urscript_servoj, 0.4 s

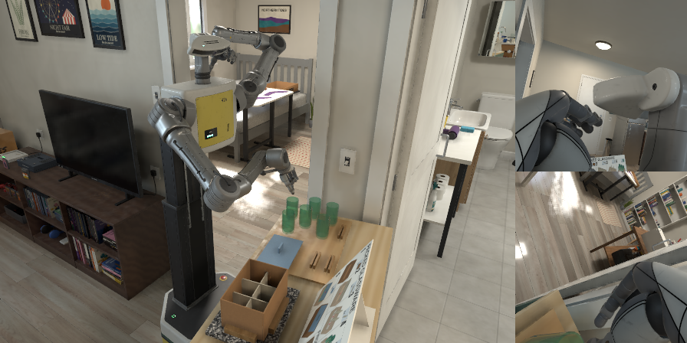R joints 56 18 -82 117 45 -54 -19, 397 190 141, 34 19 -92, -53 85 -2, 6, tips 16 35 134, 17 67 135, 7 47 80, -11 43 71. L joints 54 120 74 139 -43 71 -53, 53 93 679, 36 -80 -48, -88 -11 -47, 104, tips 9 10 133, 25 -112 135, 6 -113 135, -11 -113 131. Torso joints 922. Camera 1196 -1059 904, -57 71 -41, 78 63 0
servoj([0.9712, 0.3139, -1.4263, 2.0472, 0.7837, -0.9493, -0.3401]) # right
rq_move(241) # right
set_thumb([0.016, 0.035, 0.134]) # right
set_index([0.017, 0.067, 0.135]) # right
set_middle([0.007, 0.047, 0.080]) # right
set_ring([-0.011, 0.043, 0.071]) # right
servoj([0.9364, 2.0955, 1.2897, 2.4212, -0.7565, 1.2423, -0.9170]) # left
rq_move(0) # left
set_thumb([0.009, 0.010, 0.133]) # left
set_index([0.025, -0.112, 0.135]) # left
set_middle([0.006, -0.113, 0.135]) # left
set_ring([-0.011, -0.113, 0.131]) # left
set_torso([0.922])

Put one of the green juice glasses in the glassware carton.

servoj([0.9373, 0.3042, -1.4552, 1.9854, 0.7635, -0.9000, -0.3800]) # right
rq_move(253) # right
set_thumb([0.017, 0.039, 0.134]) # right
set_index([0.017, 0.064, 0.135]) # right
servoj([0.9366, 2.0964, 1.2898, 2.4211, -0.7564, 1.2416, -0.9168]) # left
